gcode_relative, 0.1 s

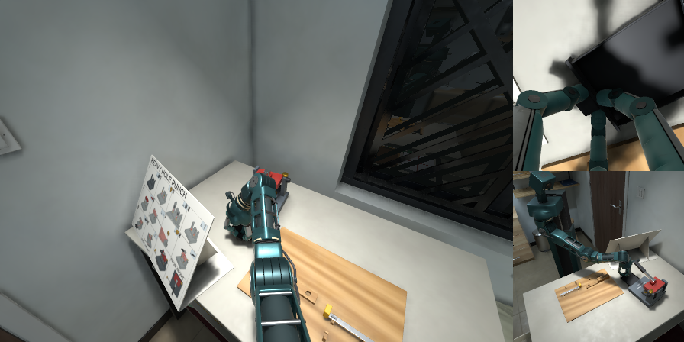R 173 569 24, 2 5 -100, 96 -29 0, 15, tips 0 -22 151, 5 3 152, -16 9 151. Base. Head 71 34. Camera 59 84 639, 27 78 -56, 94 -33 0

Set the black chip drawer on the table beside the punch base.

G91 G1 X0.0 Y0.0 Z0.0 A0.0 B0.0 C0.0 S13.9
M100 (thumb) 0.0 -3.5 1.5
M100 (index) 4.1 2.0 2.0
M100 (middle) -5.1 1.1 2.1
